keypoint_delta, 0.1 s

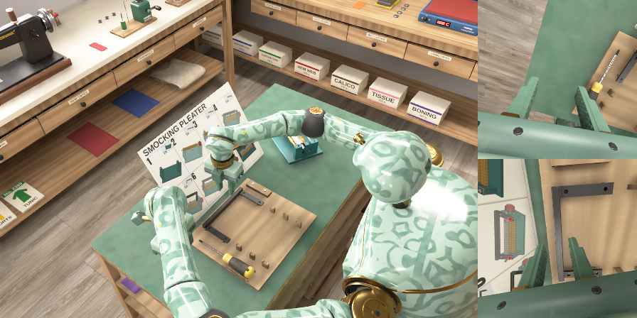R -79 1002 856, 1 100 0, 88 -1 -48, 31. L -184 913 561, 0 100 0, 49 0 87, 52. Base. Camera 1097, -3 71 70, 100 4 0

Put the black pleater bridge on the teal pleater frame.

R459504450503499506495500494 L500500500 B500500500
